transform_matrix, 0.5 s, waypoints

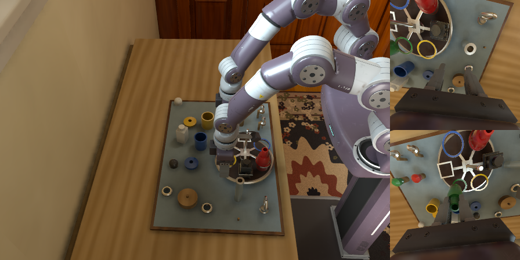R 458 -43 971, 0 -1 -100, 1 100 -1, 22. L 473 141 954, 0 0 -100, 2 100 0, 46. Base. Camera 506 795 1873, 5 -66 -75, -100 -5 -3
right matrix: -1.000 0.008 -0.003 0.458 0.008 1.000 -0.012 -0.043 0.002 -0.012 -1.000 0.971; gripper: 0.022
left matrix: -1.000 0.019 -0.005 0.473 0.019 1.000 -0.003 0.141 0.004 -0.004 -1.000 0.954; gripper: 0.046
base: 0.000 0.000 0.000

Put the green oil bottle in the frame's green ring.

right matrix: -1.000 0.007 -0.002 0.458 0.007 1.000 -0.005 -0.027 0.002 -0.005 -1.000 0.963; gripper: 0.009
left matrix: -1.000 0.019 0.000 0.491 0.019 1.000 0.003 0.154 0.000 0.003 -1.000 0.960
